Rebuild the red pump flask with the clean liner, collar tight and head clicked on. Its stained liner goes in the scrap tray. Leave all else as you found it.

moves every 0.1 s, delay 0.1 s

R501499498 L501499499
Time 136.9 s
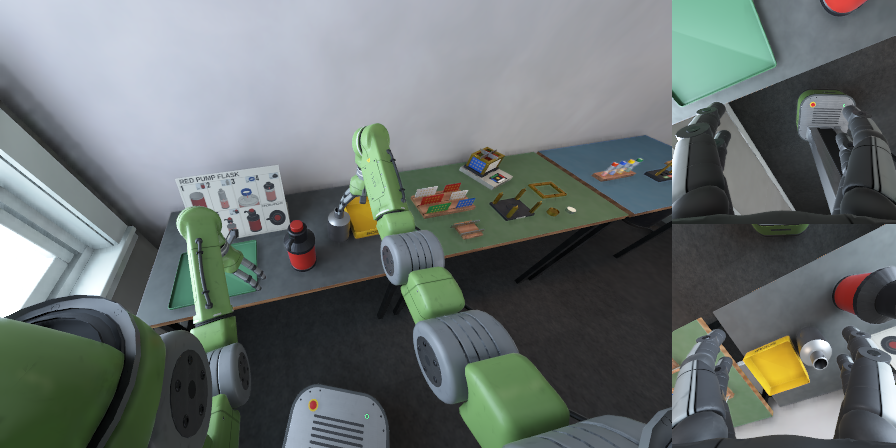C548 R523634385500600500401500517126t518426647i518574647m482574647r482426647e537591311 L425655335500600500598500483126t518574647i518426647m482426647r482574647e449614265

B503500505
B510499517
B521498534
B531497551
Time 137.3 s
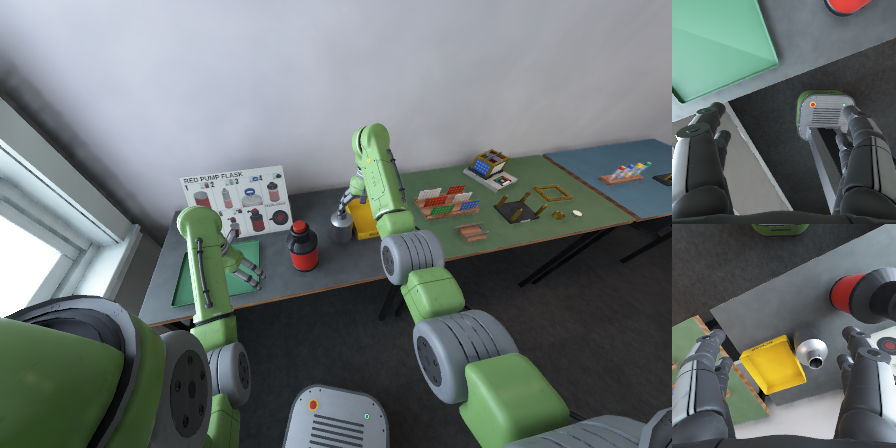C548 R523634385500600500401500517126t518426647i518574647m482574647r482426647e537591312 L425655336500600500598500483126t518574647i518426647m482426647r482574647e449615266

B539497563
B543497570
B545497572
B543497571
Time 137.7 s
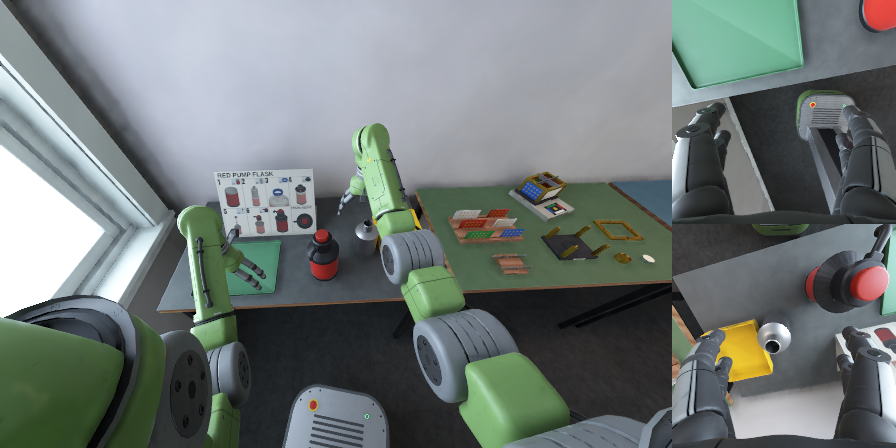C548 R523635385500600500401500517126t518426647i518574647m482574647r482426647e538591308 L425655335500600500598500483126t518574647i518426647m482426647r482574647e449614264

B538497564
B531498552
B522498536
B511499519
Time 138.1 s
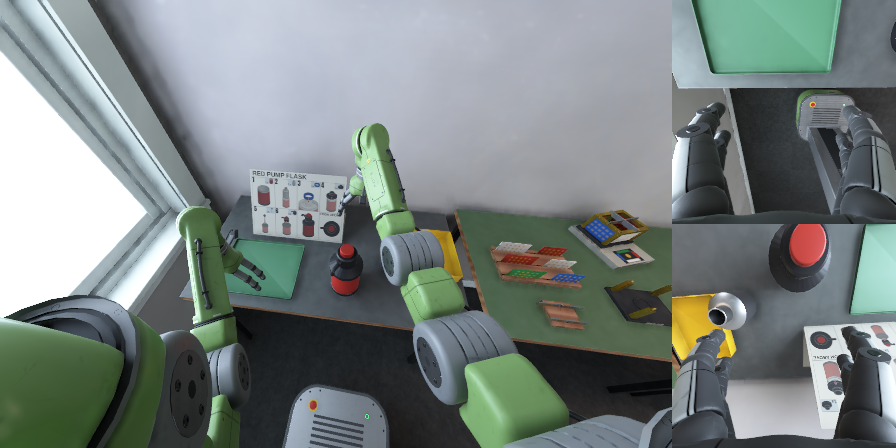C549 R523634384500600500401500517126t518426647i518574647m482574647r482426647e536591310 L425655334500600500598500483126t518574647i518426647m482426647r482574647e449614263

hold
hold
hold
hold
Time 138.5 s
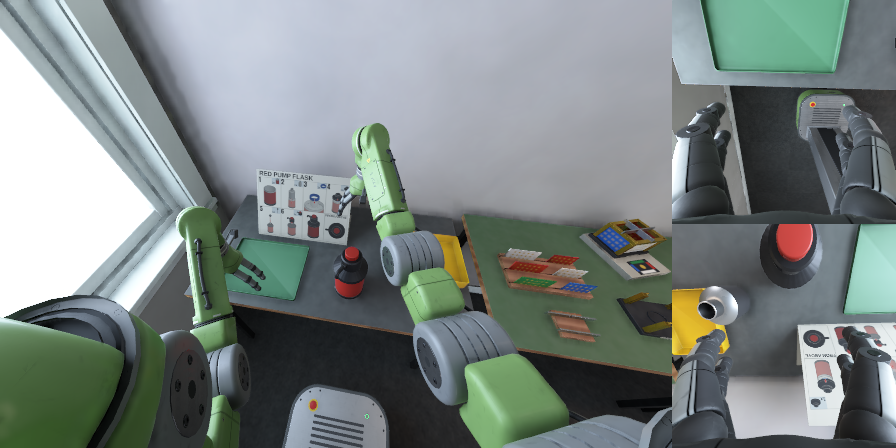C548 R523634385500600500401500517126t518426647i518574647m482574647r482426647e537591312 L425655335500600500598500483126t518574647i518426647m482426647r482574647e449614265

hold
hold
hold
hold
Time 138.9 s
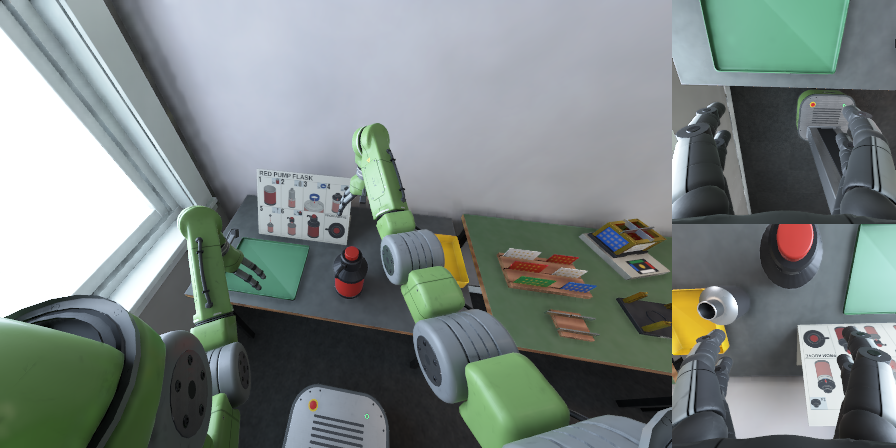C549 R523634385500600500401500517126t518426647i518574647m482574647r482426647e537591311 L425655335500600500598500483126t518574647i518426647m482426647r482574647e449614264

hold
R499499492500501500500t500504500i500496500m500496500r500504500 L505501500502502498500
R497502486500503500500t500509500i500491500m500491500r500509500 L510505505504504495500
R493506477500505500500t500512500i500488500m500488500r500512500 L517511513508507490500
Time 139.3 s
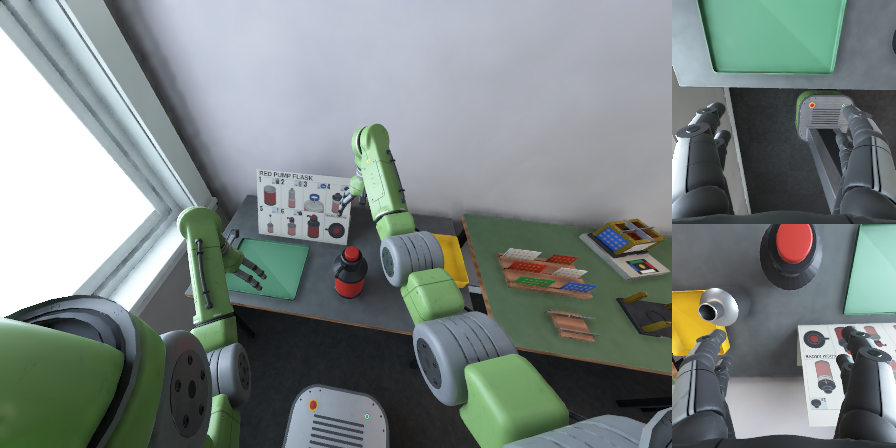C548 R522635383500600500402500519123t518430647i518569647m482569647r482431647e536593310 L427656336503600502598497480126t518574647i518426647m482426647r482574647e449615265

R489508468500507500500t500510500i500489500m500489500r500511500e497519475 L524517518513510485500
R485510458500509500500t500507500i500489500m500489500r500511500 L532522519517512482500
R483511452500510500500t500506500i500489500m500489500r500511500 L538526518520514480500
R485513453499510500500t500505500i500490500m500489500r500511500 L542530513523514480500e507531481
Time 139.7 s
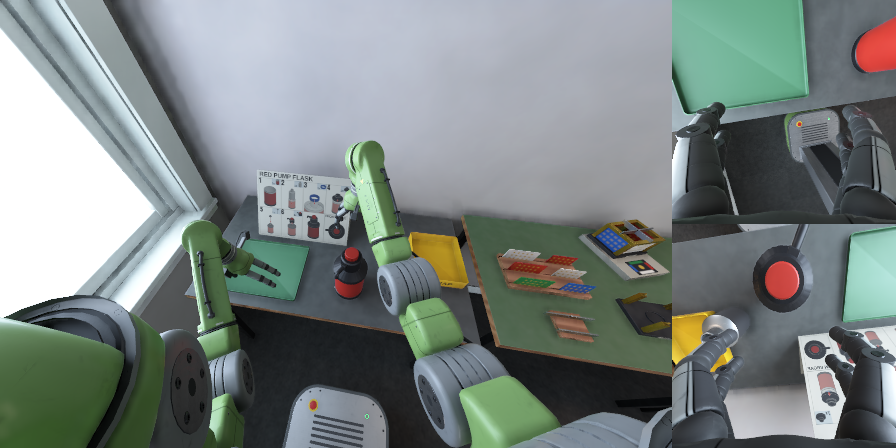C548 R518639370500600501404500528100t518441647i518557647m482557647r482443647e535601301 L437664343524596517592483466126t518574647i518426647m482426647r482574647e449621263

R488512461499508500500t500506500i500496500m500496500r500504500 L544530509525514480500
R492512473499506500500t500507500i500496500m500496500r500504500 L546531505526513481500
R495509485499504500500t500499500i500495500m500495500r500505500 L546530503526512482500
R498506493t500512500i500475497m500475497r500525497 L547532498527510483500
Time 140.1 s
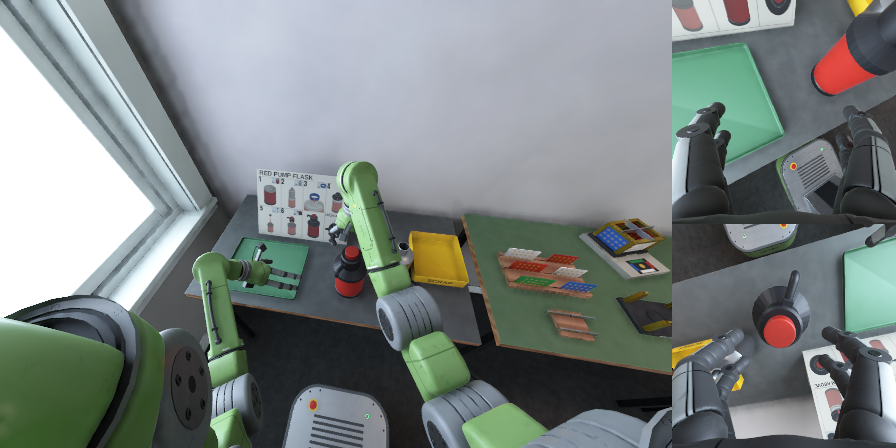C548 R513642357500600501408500538086t518448647i518550647m482550647r482450647e534608289 L456674348553576538577475441126t518574647i518426647m482426647r482574647e452631255

Rt500501500i500499500m500500499r500500499 L547532494528509483500
R501500499t500508500i500494500m500495500r500505500 L546532488529508483500
Rt500498500i500512501m500513501r500487501 L544531483529507484500
Rt500499499 L539527480527505486500
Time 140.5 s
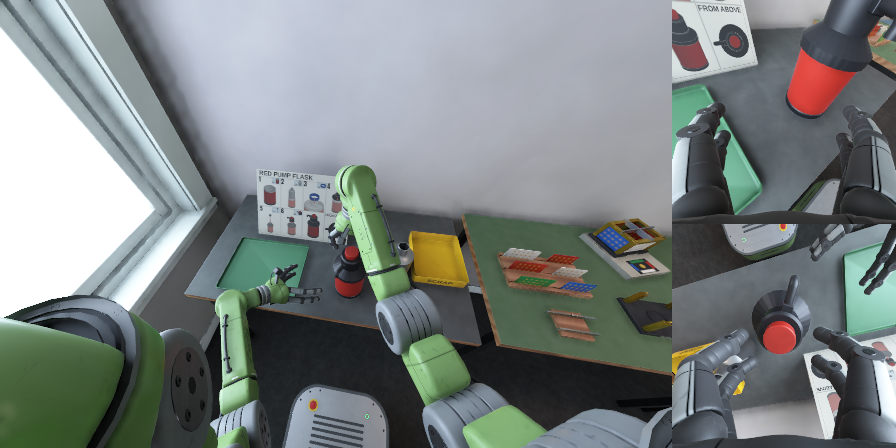C548 R512644356500600500408500539071t518453647i518541647m482541647r482459647e534609287 L475686346574543552563484424126t518574647i518426647m482426647r482574647e456638245

Re502482495 L533523479524503488500e501508494
L523516483517501491500e499507498
L514510489511500495500
L507505495506500498500
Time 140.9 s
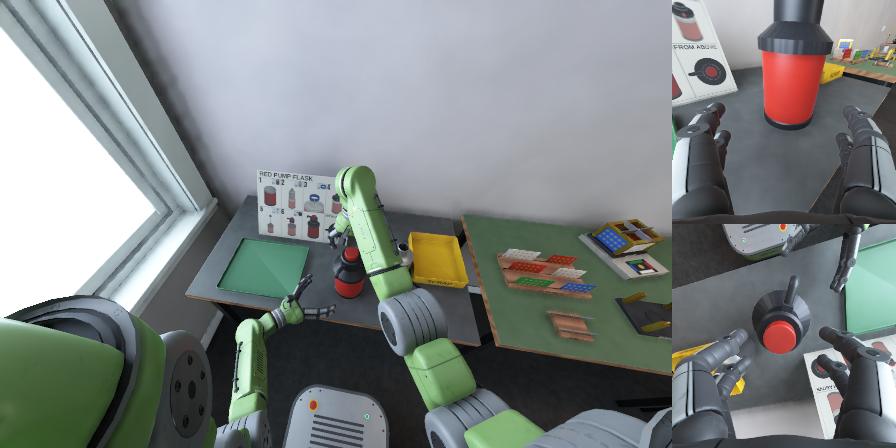C548 R512644356500600500408500539080t518452646i518548647m482548647r482452647e534605286 L487695339580515558559498419126t518574647i518426647m482426647r482574647e457642242

L503501498
hold
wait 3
R500499498 L501499498
R501499498
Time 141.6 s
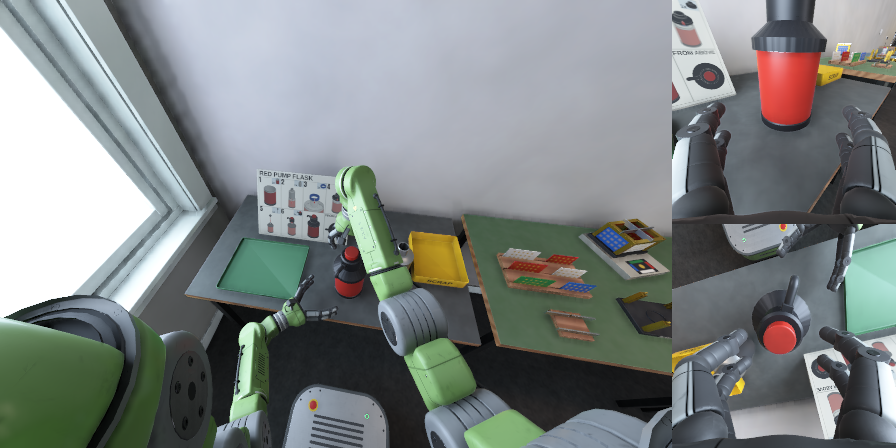C548 R512644356500600500408500539080t518452646i518548647m482549647r482451647e534605286 L488695338580512558559500419126t518574647i518426647m482426647r482574647e457643242

R501499498 L501499498
hold
hold
hold
R502503498m500499500r500501500 L505500502
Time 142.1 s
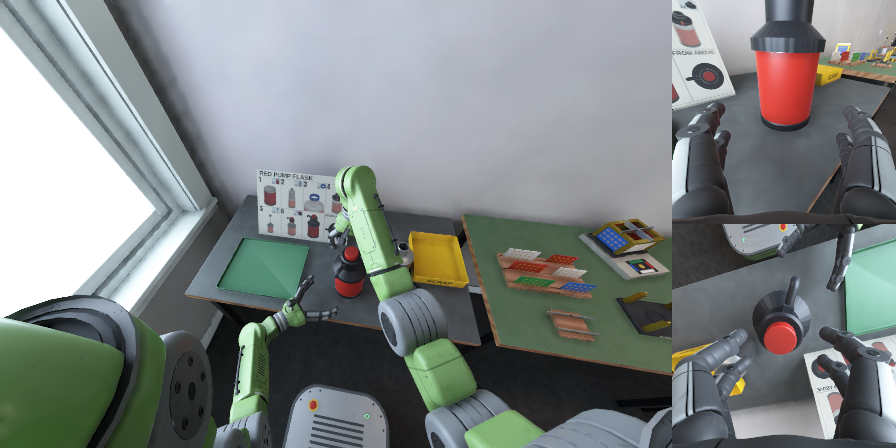C548 R512644356500600500408500539080t518452646i518548647m482549647r482451647e534605286 L488695338580512558559500419126t518574647i518426647m482426647r482574647e457643241

R503509498e502504497 L511501506
R503518498e503507495 L521502512
R503525499 L529502518500501500500
R502529499 L536502524
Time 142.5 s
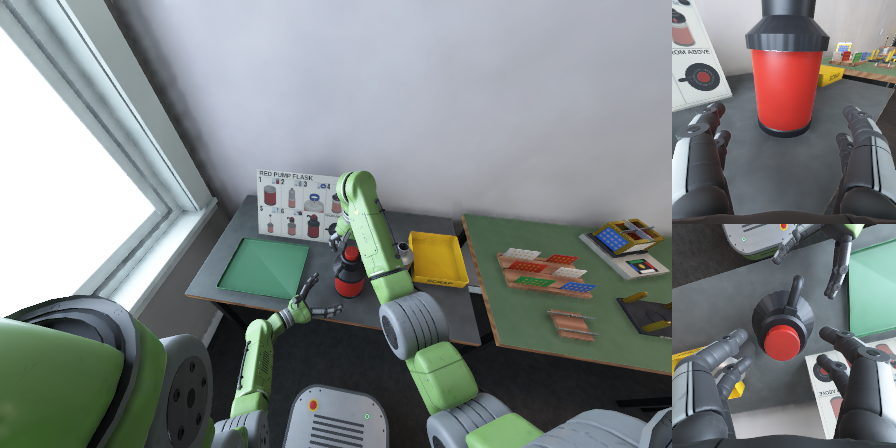C548 R513649356500600500408500539080t518452646i518548647m482548647r482452647e535606285 L494696342580512558559500419126t518574647i518426647m482426647r482574647e455643242

R501528499501500501500 L539502528500500500500
R501522498 L536503525
R501514498 L529501520
L520500514
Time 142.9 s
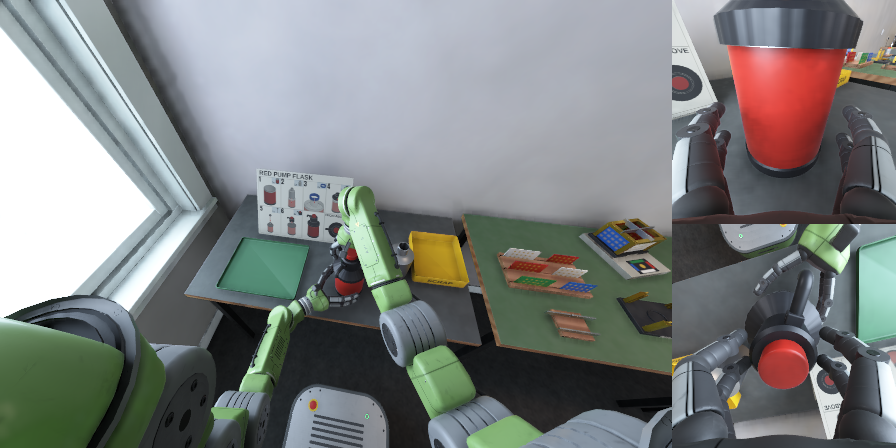C548 R513659355500600500408500539080t518452646i518548647m482548647r482452647e536613283 L509697352581512558558500419126t518574647i518426647m482426647r482574647e453645251

R500501499500500500500 L513499509
L507499504
hold
hold
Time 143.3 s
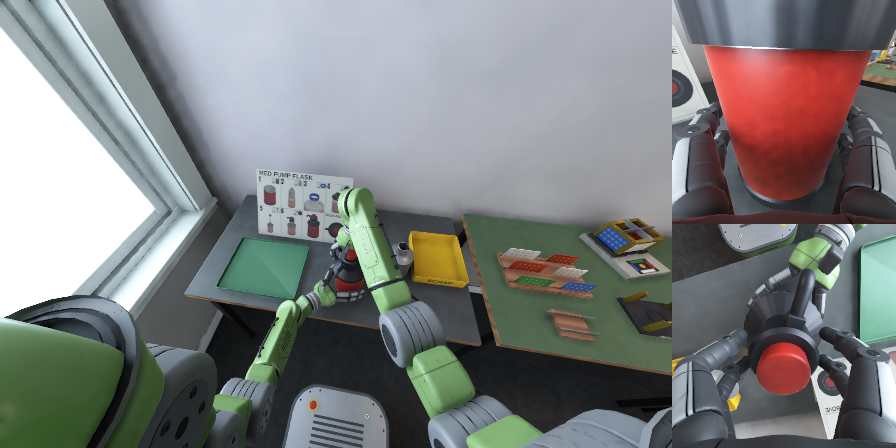C548 R513660355500600500408500539080t518452646i518548647m482548647r482452647e536614283 L513697355581512558558500419126t518574647i518426647m482426647r482574647e454645256

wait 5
Rt500506501i500495500m500495500r500505500 Lt500494500i500506500m500506500r500494500
Rt500511501i500490500m500489500r500511500 Lt500489500i500511500m500511500r500489500
Rt500511501i500489500m500489500r500511500 L500499500t500488500i500512500m500512500r500488500
Rt500510500i500489500m500488500r500512500 Lt500491500i500511500m500511500r500489500
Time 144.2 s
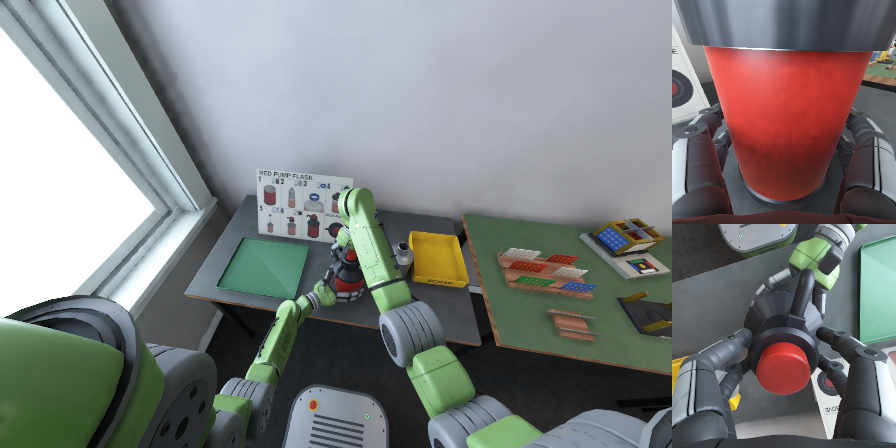C548 R513660355500600500408500539067t518459647i518542647m482542647r482458647e536614283 L513697355581512558558500419116t518566647i518434647m482434647r482566647e453645256

Rm500494500r500506500 Lt500493500i500510500m500510500r500490500
Rt500514497i500481496m500480496r500520496 L500500499t500506500i500499500m500500499r500501500
Rt500527491i500462486m500461486r500539486 Lt500490503i500521502m500521502r500478502
Rt500538485i500449475m500448475r500552475 Lt500473503i500545498m500544498r500454498
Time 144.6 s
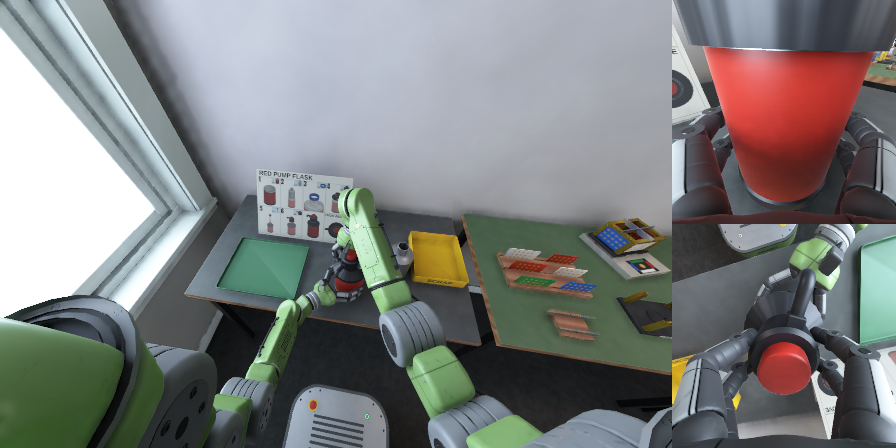C548 R513660355500600500408500539055t519464647i518535647m482536647r482464647e536614283 L513697356581512558558500419109t518564647i518439647m482439646r482563646e453645257

Ri500450476 Lt500458499i500562488m500562489r500436489
Rt499535486 Lt500459498i500561488r500436489
R500496498
R500494499 Lm500561488
R500490499
R500488499
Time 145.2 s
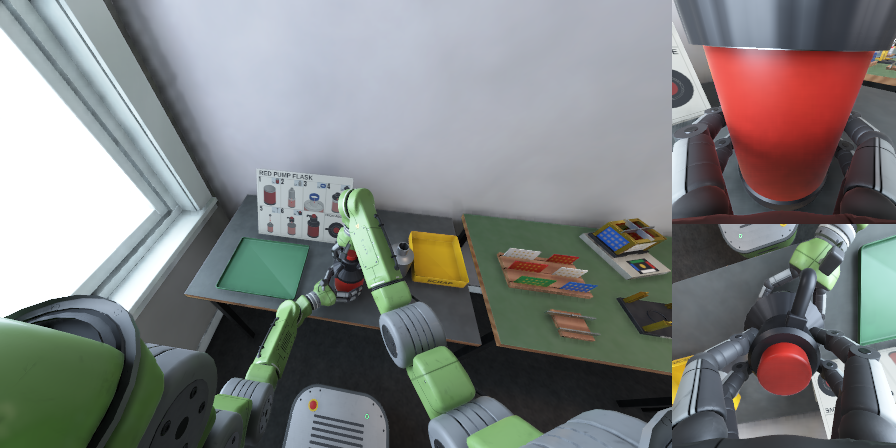C548 R513660355500600500408500539052t519466646i518535646m482535646r482465646e536614283 L513697355581512558558500419103t518561648i518441647m482442647r482560647e453645256

R501488498
R501485499
R501480499
R500475499
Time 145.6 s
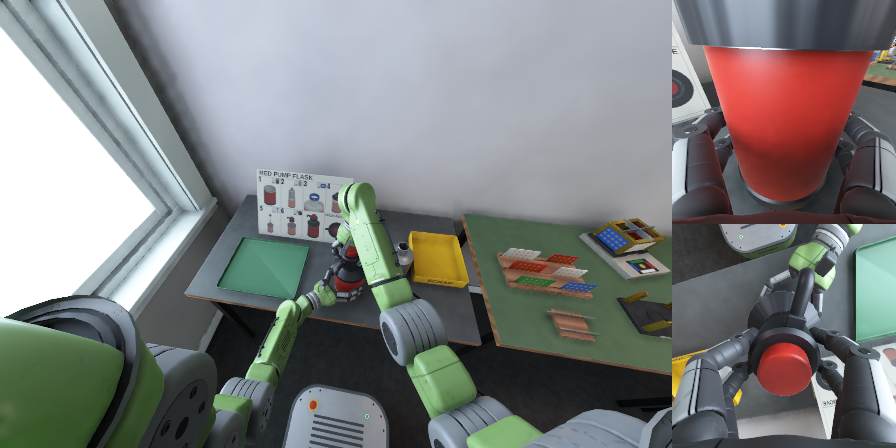C548 R513655355500600500408499539052t520467646i518534646m482535646r482466646e536611284 L513697356581512558558500419103t518561648i518441647m482442647r482560647e454645257

R500475499
R500481499
R501489499
R501494499
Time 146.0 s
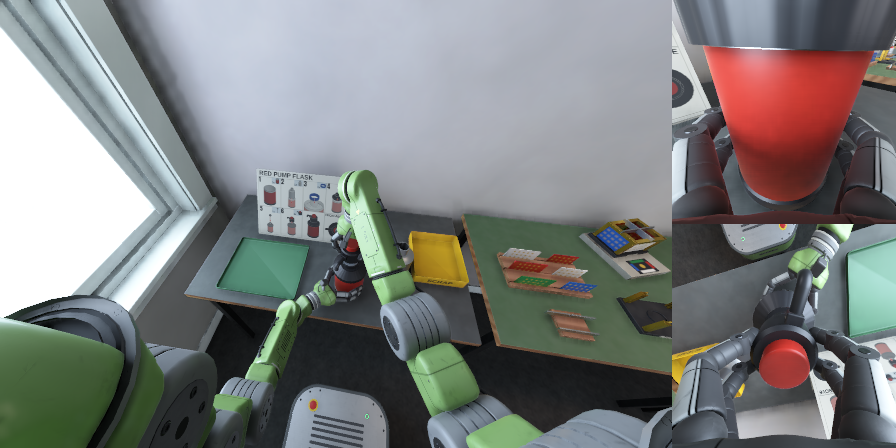C548 R513646355500600500408499539052t520467646i518534646m482535646r482466646e535606285 L513697356581512558558500419103t518561648i518441647m482441647r482560647e454645257

hold
hold
hold
R505498497
R512496495e506496496
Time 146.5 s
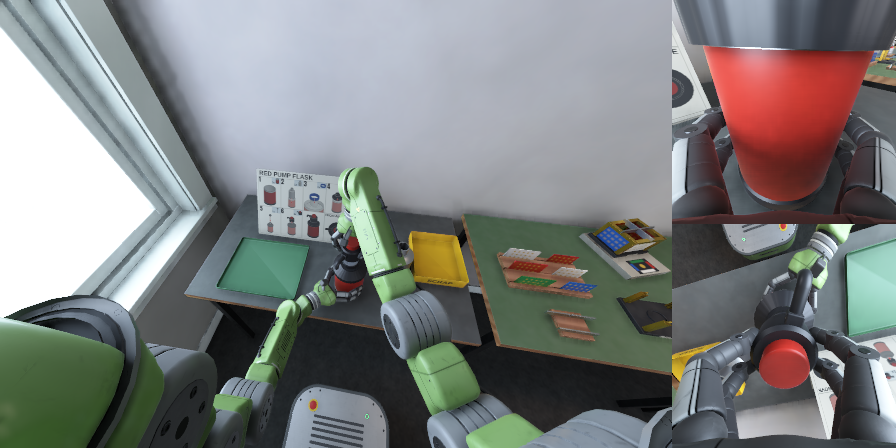C548 R514645355500600500408500539052t520467646i518534646m482535646r482466646e536605284 L513697356581512558558500419103t518561648i518441647m482442647r482560647e454645256

R524497492e512494490 L500499499e500498503
R535501490e517499487
R545507486e520506484
R551511485e521510482
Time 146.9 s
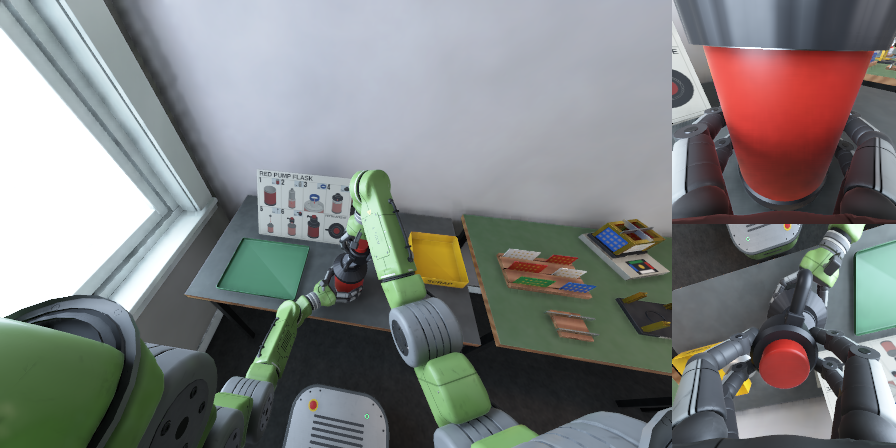C548 R524646352499600500408499539052t520467646i518534646m482535646r482466646e542606279 L513698356581512558558500419103t518561648i518441647m482441647r482560647e454645257

R553515484e521511480
R552518484e519511482
R551520485t498533487i501450476m501450476r501550476e517512483
R550521485i501450476m501450476r501550476e516512485
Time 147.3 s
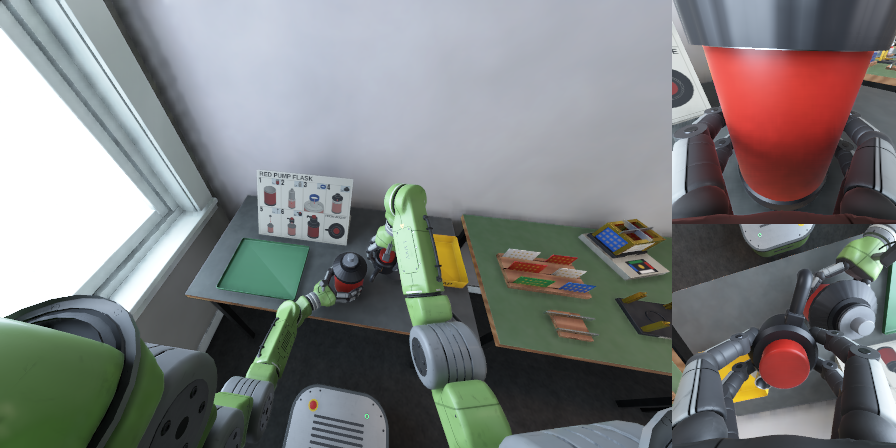C548 R543651347499600500408499539052t520467646i518534646m482535646r482466646e548610272 L513698356581512558558500419103t518560648i518441647m482441647r482560647e453645257

R550522485i501450476m501450476r501550476e514511486
R549523485i501451476m501450476r501550476
R549525485i501451476m501450476r501550476
R548525485i502451476m502450476r502550476
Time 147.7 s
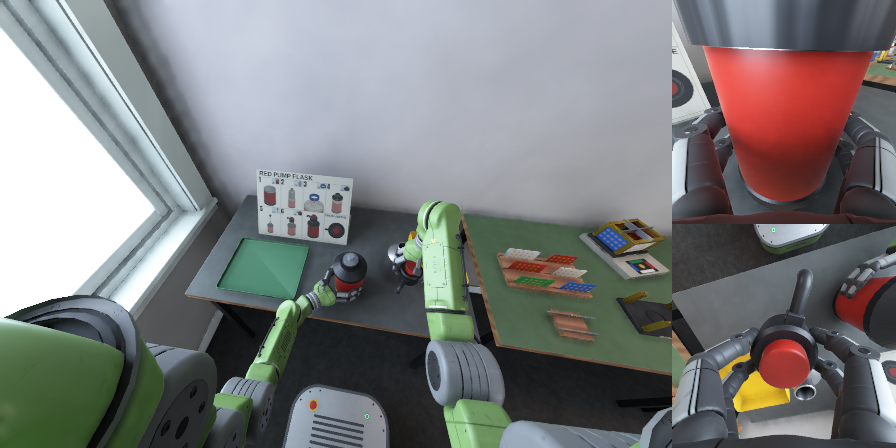C548 R563660341499600500408499539052t520467646i518534646m482535646r482466646e554614266 L513697356581512558558500419103t518560648i518441647m482441647r482560647e453645257

R547527485i502451477m502450476r502550476
R547528486i502451477m502450476r502550476
R546529486i502451477m502450476r502550476
R545530487i502451477m502450476r502550476
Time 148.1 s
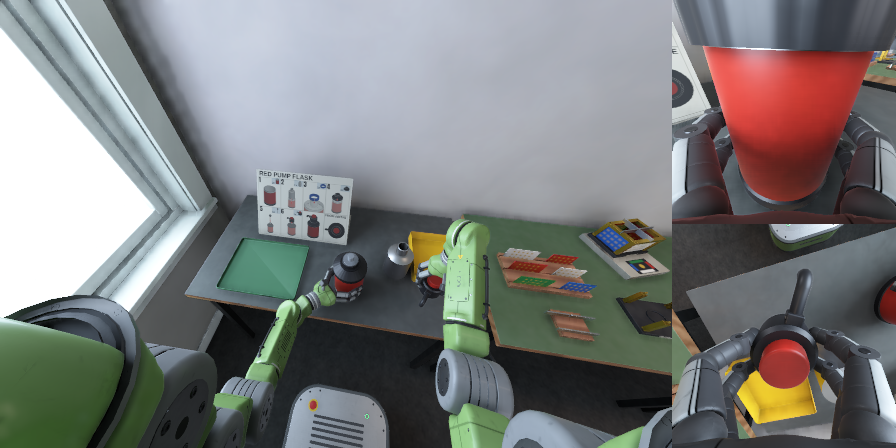C548 R583671335499600500408499539052t520467646i518534646m482535646r482466646e559619263 L513697356581512558558500419103t518560648i518441647m482441647r482560647e453645257

R543533487i502451476m502450476r502550476
R541535488i502451476m502450476r502550476
R535538489i502451477m502450476r502550476
R529539491i502451477m502450476r502550476
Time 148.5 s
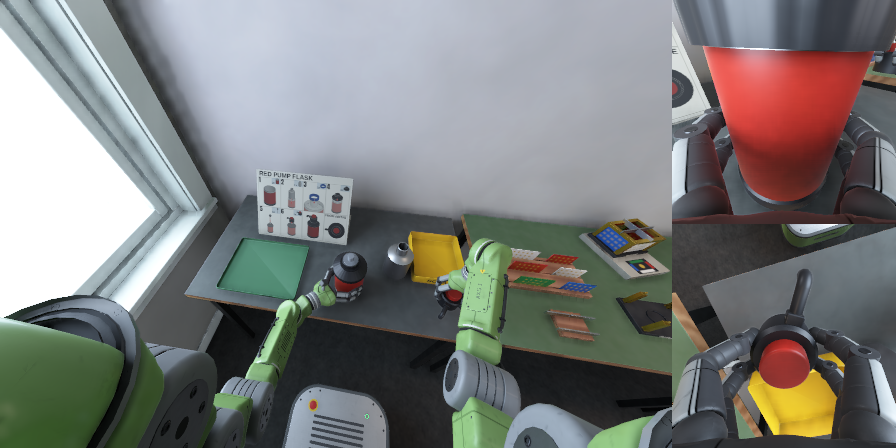C548 R602687329499600500408499539052t520467646i518534646m482535646r482466646e566625263 L513697356581512558558500419103t518560648i518441647m482441647r482560647e453645257

R517536494i502451477m502450476r502550476
R507530497i502451477m502450476r502550477
R500521499i502451477m502450476r502550477
R499513499i502451477m502450476r502550476
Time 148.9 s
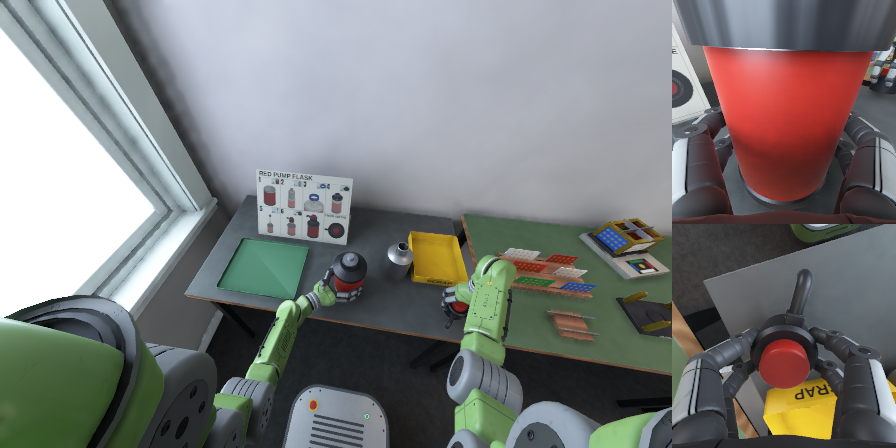C548 R609700327499600500408499539052t520467646i518534646m482535646r482466646e567628263 L513697356581512558558500419103t518560648i518441647m482441647r482560647e453645257

R498506500i502451476m502450476r502550476
Ri502451477m502450476r502550477
R499501499i502451477m502450476r502549477
Rt498533488i502451477m502450476r502549477
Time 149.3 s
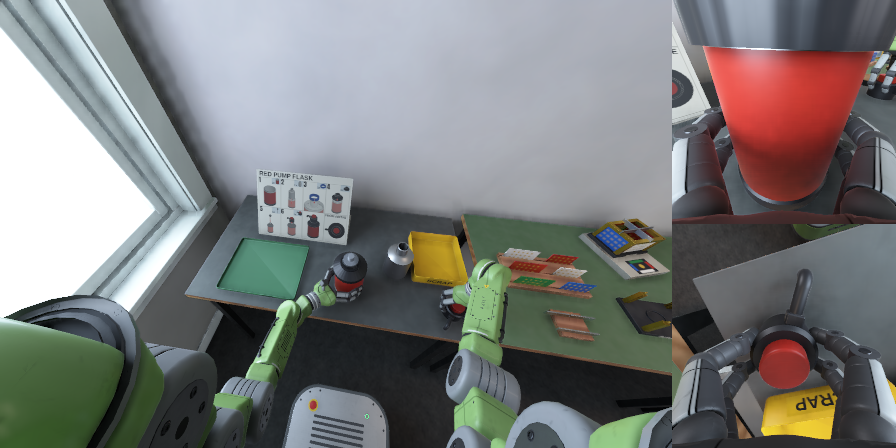C548 R609703328500600500408500539052t520467646i518534646m482535646r482466646e568629264 L513697356581512558558500419103t518560648i518441647m482441647r482560647e453645257

Rt499526492i502461485m502460485r502539485
Rt499509498i501486497m501485497r501515497
Rt500499500i500500501m500500501r500500501
Rt500499500i500501500m500501500r500499500
Rt500498500i500501500m500501500r500499500
Rt500498500i500501500m500502500r500499500
R499501499t499495500i500505500m500505500r500496500
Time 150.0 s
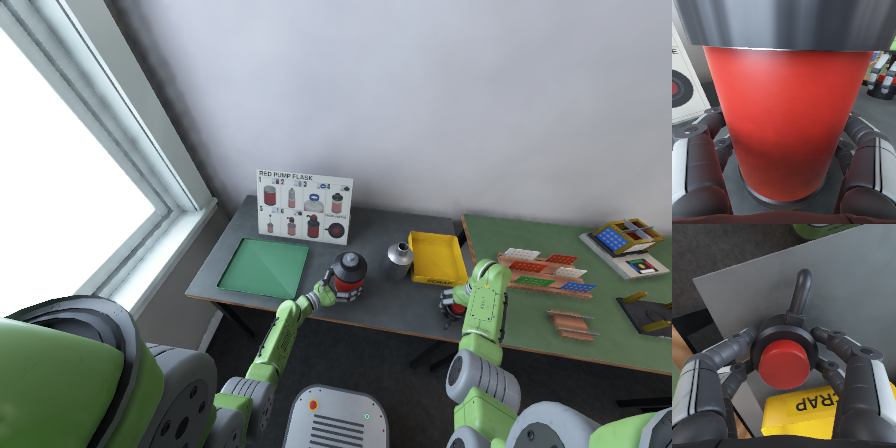C548 R609704328500600500408500539058t520463646i518537646m482538646r482462646e568629264 L513697356581512558558500419103t518561648i518441647m482441647r482560647e453645257

Rt499488500i500512500m500511500r500489500
Rt499489501i500512500r500488500
Rt499493501i500507500m500506500r500492500
Rr500498500
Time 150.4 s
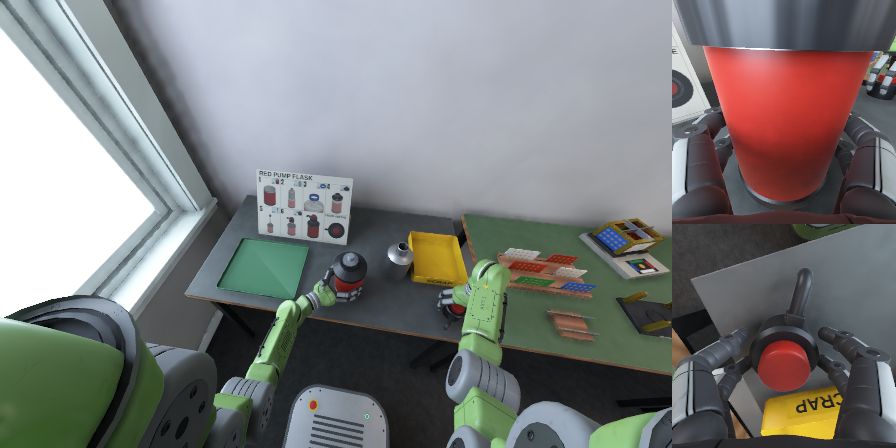C548 R609704328500600500408500539079t519453646i518548647m482547647r482453647e568629264 L513697356581512558558500419103t518560648i518441647m482441647r482560647e453645257

R499496499
R499491499
R500478499
R499468499
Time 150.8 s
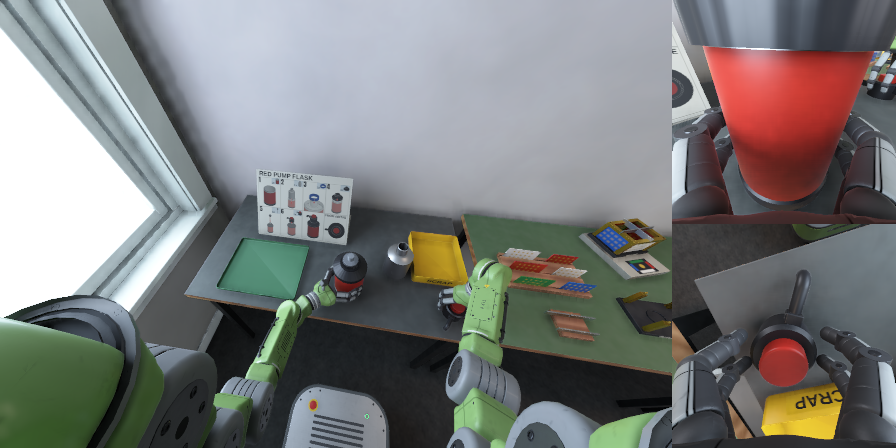C548 R609702328500600500408500539080t519452647i518548647m482548647r482452647e567629263 L513697356581512558558500419103t518560648i518441647m482441647r482560647e453645257

R496470499501500499500
R491477500504500499500
R482479501508500497500
R472476503512500495500
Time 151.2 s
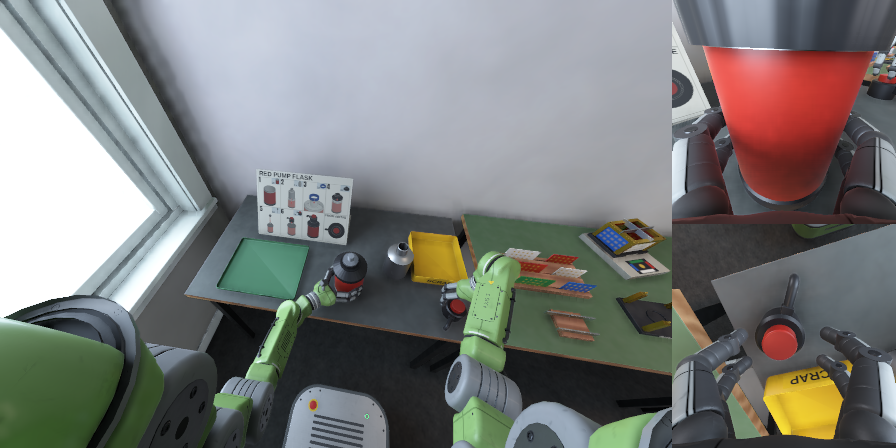C548 R607691328501600504408499539080t519452647i518548647m482548647r482452647e565627261 L513697356581512558558500419103t518560648i518441647m482441647r482560647e453645257

R462472504515500494500
R455470504517500493500
R452469504519499493500
R451470505519499493500
